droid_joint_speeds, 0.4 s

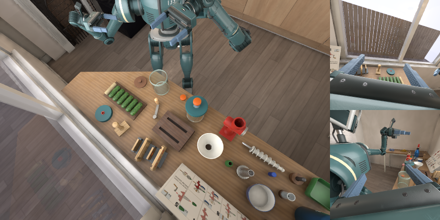R joints 1 43 53 132 -35 89 -38, 235 -261 337, 14 99 -7, 97 -13 21, 110. L joints 74 38 -29 128 -117 68 32, 443 64 453, 69 -72 -11, -72 -69 -1, 110. Torso joints 408. Base. Camera 905 176 885, -33 -16 -93, -9 99 -14

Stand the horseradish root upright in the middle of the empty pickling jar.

[0.00, 0.00, 0.00, 0.00, 0.00, 0.00, 0.00, 0.00, 0.00, 0.00, 0.00, 0.00, 0.00, 0.00, 0.00, 0.00, 0.000, 0.009, -0.037, 0.054]
